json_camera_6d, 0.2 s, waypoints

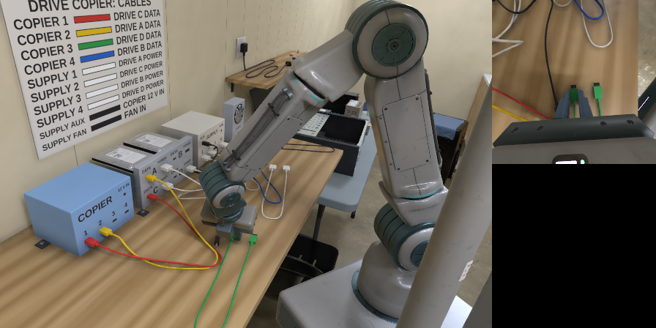R -29 163 827, 6 57 82, 97 17 -19, 15. Base. Camera 548, 6 -88 -47
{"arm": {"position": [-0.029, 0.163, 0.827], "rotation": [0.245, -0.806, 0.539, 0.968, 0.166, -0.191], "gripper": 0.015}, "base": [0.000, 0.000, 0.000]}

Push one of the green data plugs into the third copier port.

{"arm": {"position": [-0.028, 0.149, 0.820], "rotation": [0.218, -0.810, 0.544, 0.975, 0.152, -0.164], "gripper": 0.000}, "base": [0.000, 0.000, 0.000]}
